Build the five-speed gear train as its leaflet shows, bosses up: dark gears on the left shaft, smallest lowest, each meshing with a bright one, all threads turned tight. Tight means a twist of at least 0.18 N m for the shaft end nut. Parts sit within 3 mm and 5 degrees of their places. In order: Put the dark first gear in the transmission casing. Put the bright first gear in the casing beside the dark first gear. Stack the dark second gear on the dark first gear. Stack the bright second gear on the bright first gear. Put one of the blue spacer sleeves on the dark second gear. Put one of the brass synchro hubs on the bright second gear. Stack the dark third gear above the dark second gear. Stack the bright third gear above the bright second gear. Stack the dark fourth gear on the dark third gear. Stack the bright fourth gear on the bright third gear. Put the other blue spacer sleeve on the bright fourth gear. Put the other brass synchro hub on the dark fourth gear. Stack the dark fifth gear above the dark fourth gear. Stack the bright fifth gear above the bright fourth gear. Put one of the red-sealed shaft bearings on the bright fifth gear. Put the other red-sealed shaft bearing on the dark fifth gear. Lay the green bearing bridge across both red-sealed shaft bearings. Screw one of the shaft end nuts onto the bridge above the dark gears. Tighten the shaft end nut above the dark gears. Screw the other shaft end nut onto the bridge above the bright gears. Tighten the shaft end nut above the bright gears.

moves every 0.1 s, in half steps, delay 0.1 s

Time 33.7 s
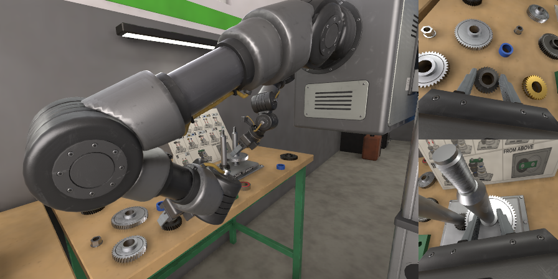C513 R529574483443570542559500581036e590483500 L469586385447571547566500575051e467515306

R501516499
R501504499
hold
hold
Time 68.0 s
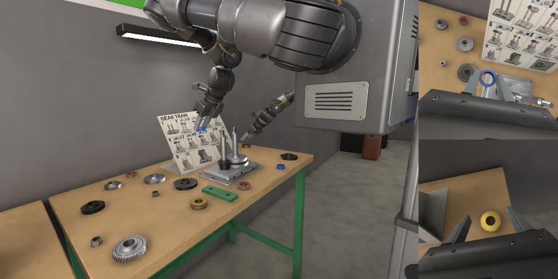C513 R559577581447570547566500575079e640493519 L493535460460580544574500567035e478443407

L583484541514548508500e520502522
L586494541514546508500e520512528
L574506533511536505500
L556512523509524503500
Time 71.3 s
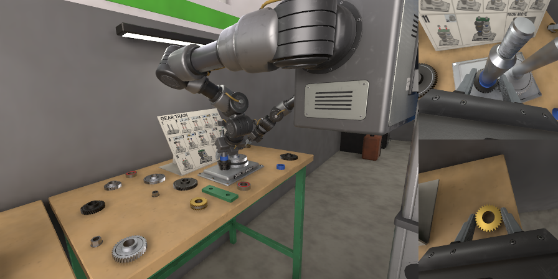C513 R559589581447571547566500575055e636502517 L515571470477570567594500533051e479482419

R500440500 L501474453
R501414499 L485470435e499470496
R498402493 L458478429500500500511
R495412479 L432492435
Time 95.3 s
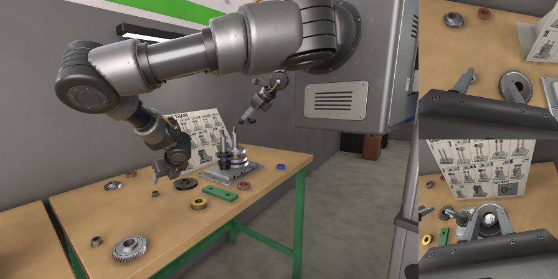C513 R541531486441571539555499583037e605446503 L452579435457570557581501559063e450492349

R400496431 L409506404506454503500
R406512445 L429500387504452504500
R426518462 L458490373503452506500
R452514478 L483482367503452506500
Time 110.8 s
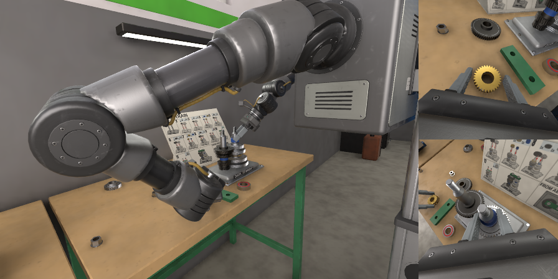C513 R528556482429571495493500600035e626480518 L489589408485561578598500518069e459511320

L500500500
R500500500
hold
hold
R500500500500500500516 L500500500500500500460
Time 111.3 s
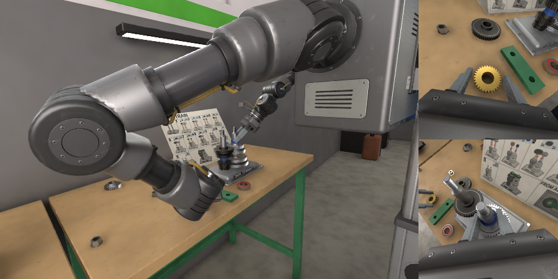C513 R528556482429571495493500600035e626481518 L489589408485561578598500518069e459511321

L500500500500500500460
L500500500500500500460
L500500500500500500460
L500498500500500500460
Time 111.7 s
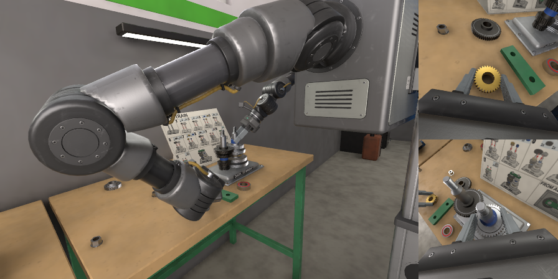C513 R528556482429571495493500600051e626481518 L489589408485561578598500519054e459510321

L500498500500500500490
R510496501 L500488500500500500490
R526486505 L501470501500500500490
R550480520 L501442501
R573480540500502500500 L503416500
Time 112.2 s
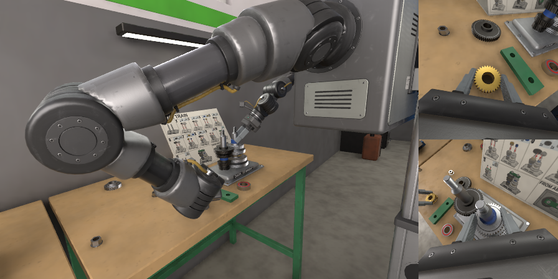C513 R530556483429571495493500600051e628480518 L489586408485561578598500519054e459509320

R586490563500504500525 L500408506
R589504586500506500500e615498508 L496414521500502500500
R584518600500508500500e610504501 L491430550500508500500e485452510
R577528607500508500500e600510494 L483444584501512499500e474458547
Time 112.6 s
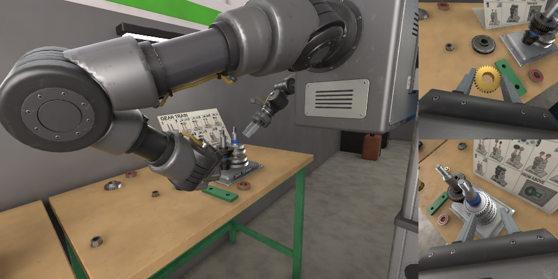C513 R546553494429571497495499600051e647478521 L489570410485562577598500518054e458499314

R571530605500508500500e588512493 L486448606500514500500
R570526598 L501444615500516500500
R562518577500504500500 L522436607500516500500
R549510553 L544426593500518500500
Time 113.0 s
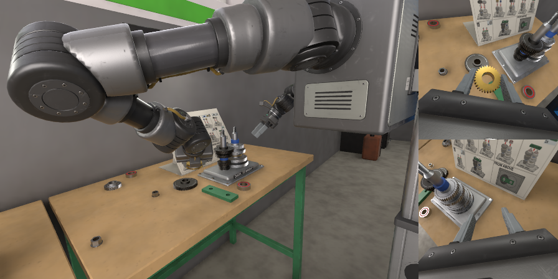C513 R560559514429571500500499600065e665480519 L487560429493561579600500509054e452492327

R529504531500502500500 L562420579500518500500
L572418569500518500500
L578424569500516500500e501416634
R500500500 L579432576500514500500e514410650
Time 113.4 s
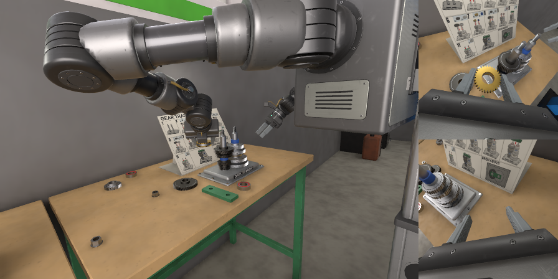C513 R567560522429571501501500600076e671481518 L497545445502561579600500497054e449482349

L575448583499510501500
L564464589
L547484581500502500500
L529496562
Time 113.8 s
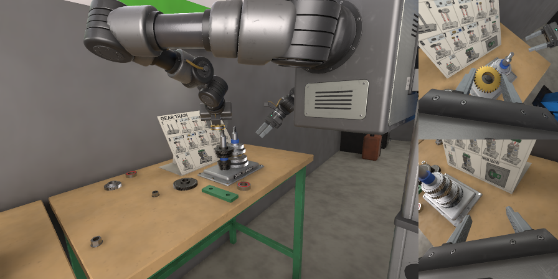C513 R567560522429571501501500600076e671481518 L512534461508562578599500490054e454466377

L515502536
hold
hold
L499498499
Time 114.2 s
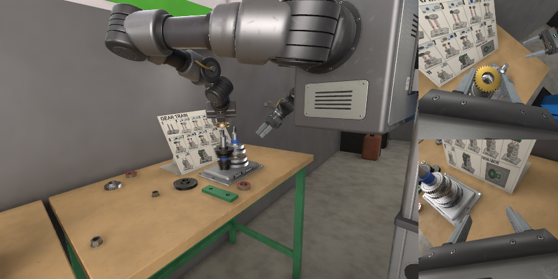C513 R567560522429571501501500600076e671481518 L516534470508562578599500490054e458465387

hold
L500502500
L500516500
L500532500
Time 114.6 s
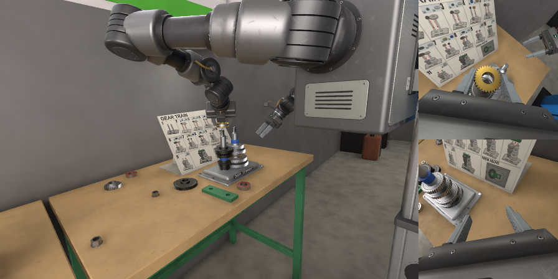C513 R567560522429571501501500600076e671481518 L516534470508562578599500490054e457465387

L500546500e494548500
L500556500e494556500
L501560499
L500560497
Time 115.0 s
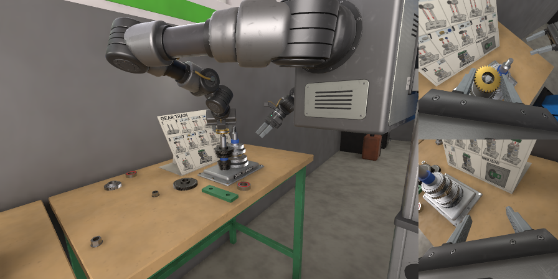C513 R567560522429571501501500600076e671481518 L516543471508562578599500490054e457473387

L499554499
L499544499
L500530500
L500520500
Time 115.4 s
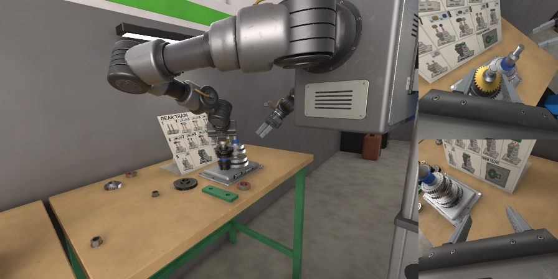C513 R567560522429571501501500600076e671481518 L516554470508562578599500489054e456485386

hold
hold
hold
L500502500500500500516
hold
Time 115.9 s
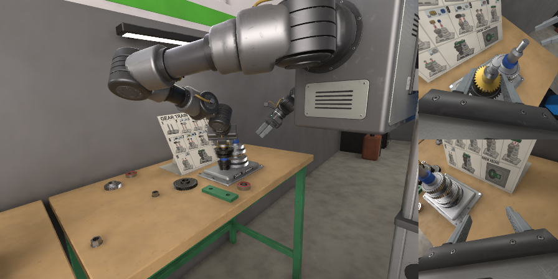C513 R567560522429571501501500600076e671481518 L516556470508561579599500490054e456488385

hold
hold
hold
hold
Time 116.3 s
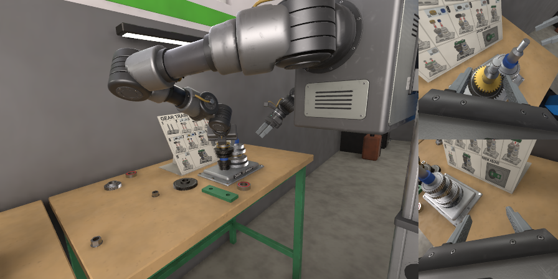C513 R567560522429571501501500600076e671481518 L516556471508561579599500490070e456489385

L498494490
L497484472
L479480452500498500500
L454484439497492500500e475478431
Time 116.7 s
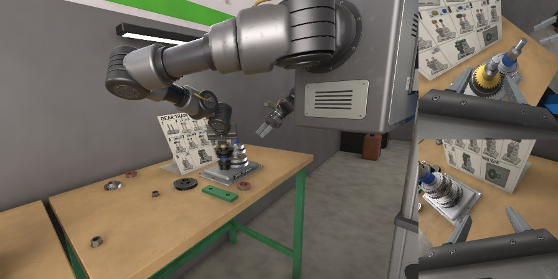C513 R567560522429571501501500600076e671481518 L515554467508561579599500490070e455488383

L422498436494480500492e476478424
L394516445492466500500e483480434
L379538458489454500500e488490455
L374554470487446499500e495492485
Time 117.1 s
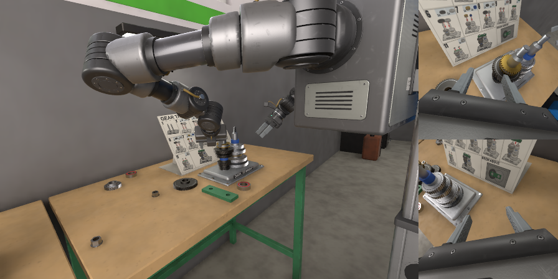C513 R567560522429571501501500600076e671481518 L499555456496564576600500506062e451484369

L386566474489450497500
L403576476490458496500
L427574477493472499500
L453560483497486500500
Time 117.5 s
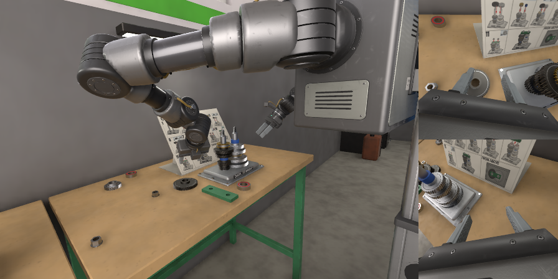C513 R567560522429571501501500600076e671481518 L478568451475570567593499536062e450486366

L476540488
hold
hold
hold
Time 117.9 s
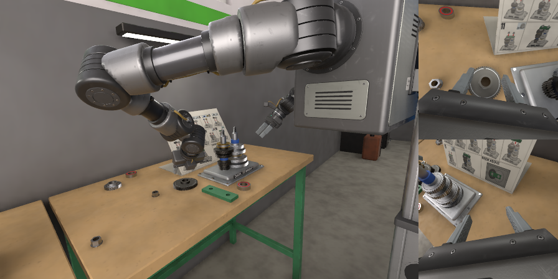C513 R567560522429571501501500600076e671481518 L473575449472570565592500539062e450492363

hold
L500512500
L500526500500500500489
L501542501
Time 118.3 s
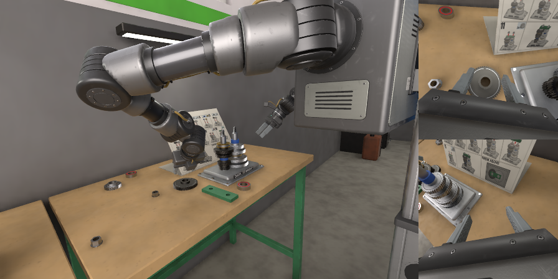C513 R567560522429571501501500600076e671481518 L473577449472570565592500540062e451492363

L501548501
L501542501e508540500
L500530500500500500500e506530494
L499516499e504520493
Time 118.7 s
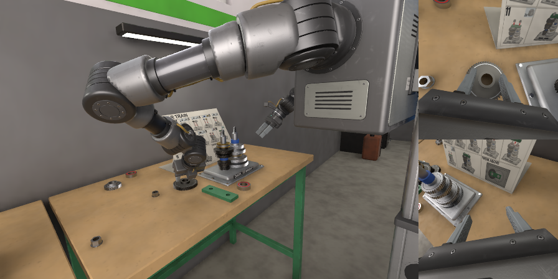C513 R567560522429571501501500600076e671481518 L473585449472571565592500540051e452499364

hold
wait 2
L500500500500500500460
L500500500500500500460
L500500500500500500460
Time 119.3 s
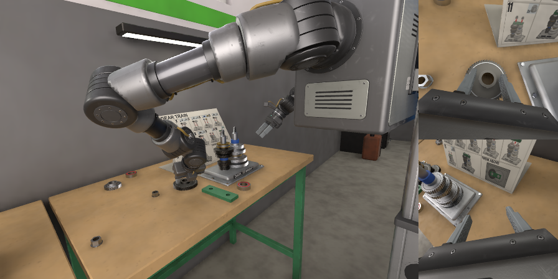C513 R567560522429571501501500600076e671481518 L473586449472571565592500540051e452501363

hold
L500500500500500500463
hold
L500498500
L500482500
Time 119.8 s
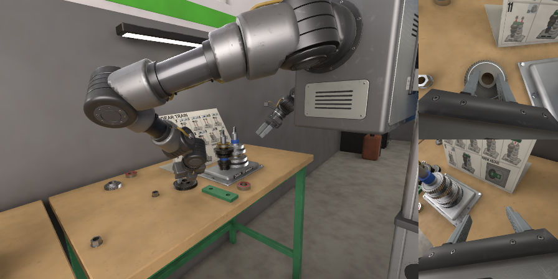C513 R567560522429571501501500600076e671481518 L473586449472571565592500540037e452501363

L500460500
L501426501
L504400501
L507382504e489416506
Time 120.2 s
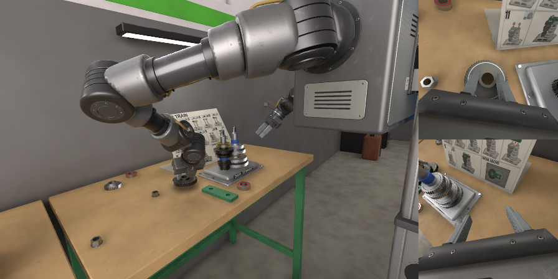C513 R566560522429571501501500600076e671481518 L473581449472571565592500540037e451497362

L510378507e493406521
L522380515500502500500e501402540
L533384523500504500500e510398556
L546388533501504501500e521396579
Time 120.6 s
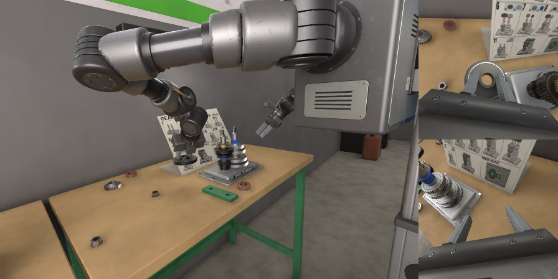C513 R567560522429571501501500600076e671481518 L475559450473571565592500539037e450480365

L559398540501504501500e536394593
L572410550501506501500e549402602
L580422555e561410609
L590442556501504501500e574424616
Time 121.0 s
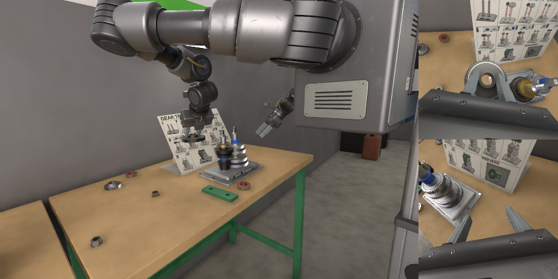C513 R567560522429571501501500600076e671481518 L486539457475571566593500536037e456461381

L599458553501504501500e587434617
L601478539501504501500e594448613
R501498499 L595488528e595458600
L574498518e575476575
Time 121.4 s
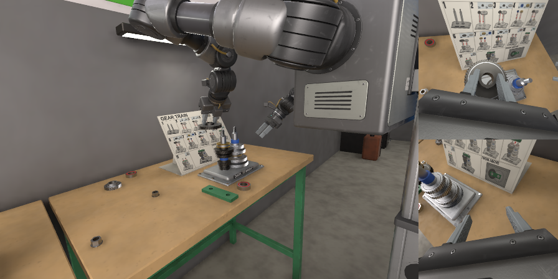C513 R567560522429571501501500600076e671481518 L504531467476571566594500534037e472448403

L550504512500502500500e555490550
L524502507e527498524
Le511498508
hold
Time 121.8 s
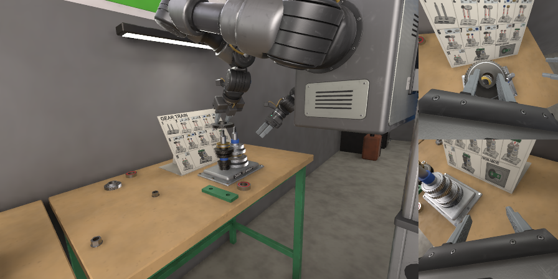C513 R567560522429571501501500600076e671481518 L515532471477571567595500533037e483445415

L500496497
hold
L501504499
L500518497
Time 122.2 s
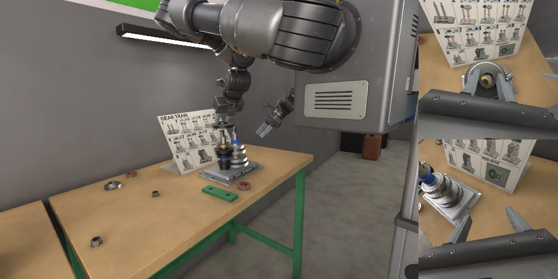C513 R567560522429571501501500600076e671481518 L515532471477571567595500533037e483446415

L500532497
L500540497
L501542499
L500544497e502538516
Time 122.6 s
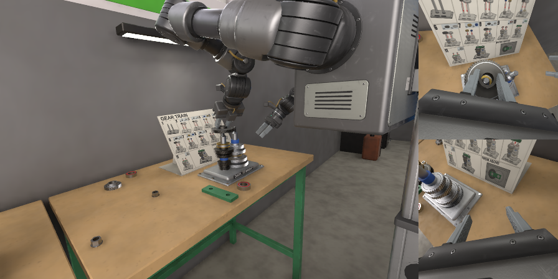C513 R567560522429571501501500600076e671481518 L515538471477571567595500532037e483451417

L500540497e502534513
L500538497
L501530499
L501520499
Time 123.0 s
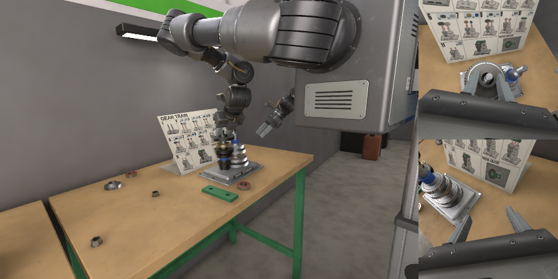C513 R567560522429571501501500600076e671481518 L515547470477571567595500533037e482459419

L501508499
L501502499
hold
hold
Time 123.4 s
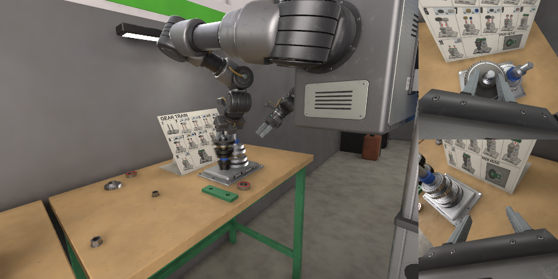C513 R567560522429571501501500600076e671481518 L515550470477571567595500533037e482462420

hold
L500498500500500500500
hold
hold
hold
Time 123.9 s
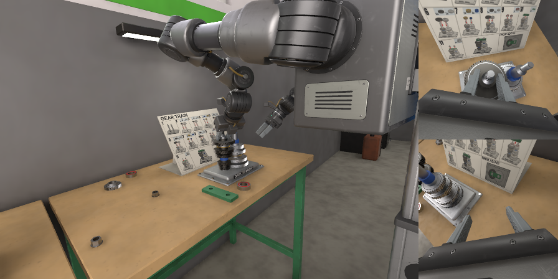C513 R567560522429571501501500600076e671481518 L515550470476571567595501533037e482461420

L501496499
hold
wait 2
L500500500500500500516
hold
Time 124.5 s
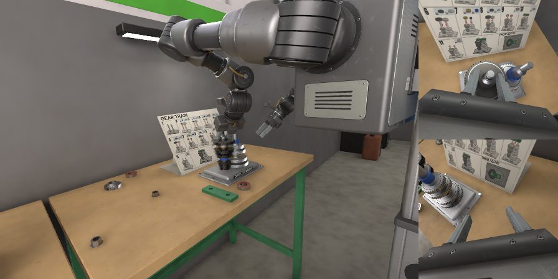C513 R567560522429571501501500600076e671481518 L515550470476571567595501533037e482461420

hold
hold
L500496497
L500480492
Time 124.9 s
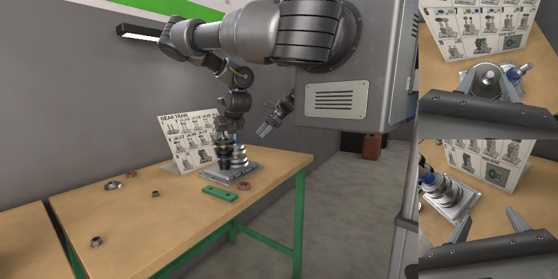C513 R567560522429571501501500600076e671481518 L515550471476571567594501533053e482461420

L497458486501500499500
L479430488
L453414491500500500510
L418418499
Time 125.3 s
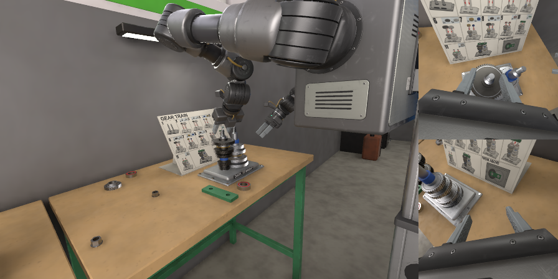C513 R567560522429571501501500600076e671481518 L513540469477570567594500533053e481455417

L390442502e407488372
L370474502501498499500
L364502497501498499500
L364526491500496500500
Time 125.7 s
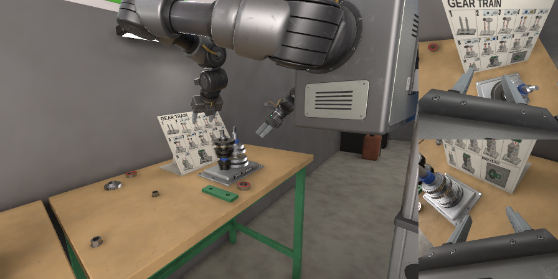C513 R567560522429571501501500600076e671481518 L491530469476571567594500534063e464451394

L368540487
L372552483500498500500e460562406
L372556480500498500500
L374560478501496501500
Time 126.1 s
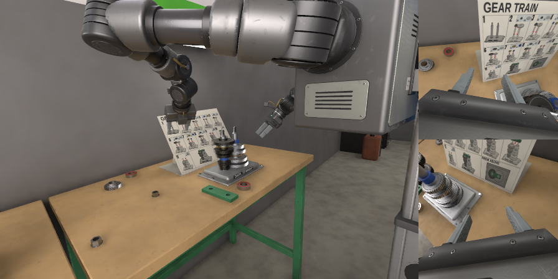C513 R567560522429571501501500600076e672481518 L465539466475571566594500535063e453464372

L376562475
L376564475500496500500
L376564475500496500500e495540468
L378564477e497536483
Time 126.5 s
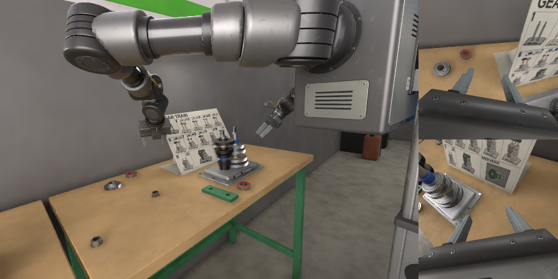C513 R567560522429571501501500600076e671481518 L440550462473571565593500538063e449474360

Re501502499 L378562477501498501500e500536494
L377562478
L381564480500498500500
L391564484
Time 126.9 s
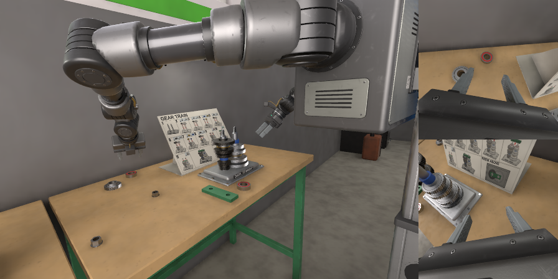C513 R567560522429571501501500600076e672481518 L416563457472571565592500539063e449481358

L405560489
L432550493
L460538498
L484520502
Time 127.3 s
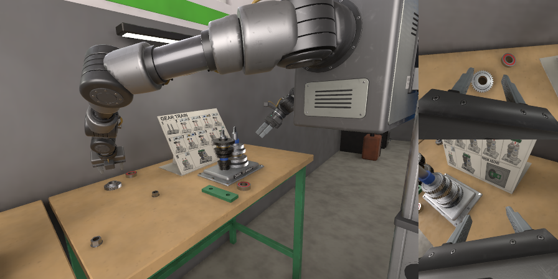C513 R567560522429571501501500600076e672481518 L399574454472571565592500539063e451491365

hold
hold
hold
hold
